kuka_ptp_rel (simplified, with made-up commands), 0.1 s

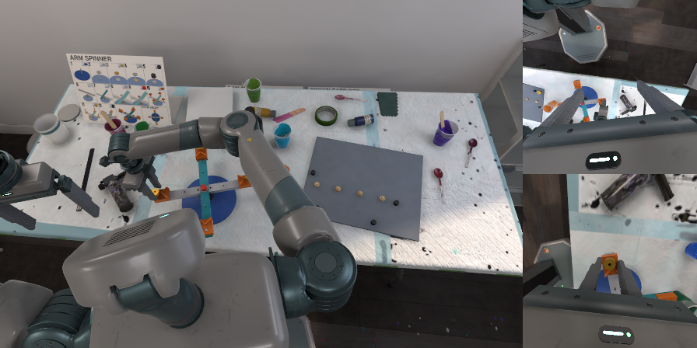R joints 82 -9 -94 77 83 -85 -164, 538 199 130, 0 0 -100, 94 -33 -1, 38. L joints 140 60 -91 137 -42 99 -99, 303 277 484, 0 0 -100, 0 100 0, 128. Torso joints 726. Base. Camera -55 -139 1098, 51 -3 -86, -18 -98 -7

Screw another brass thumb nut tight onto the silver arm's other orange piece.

R: PTP_REL {A1 -0.02, A2 -0.13, A3 0.01, A4 -0.24, A5 0.02, A6 -0.06, A7 -0.21}
R: GRIP(0.0)
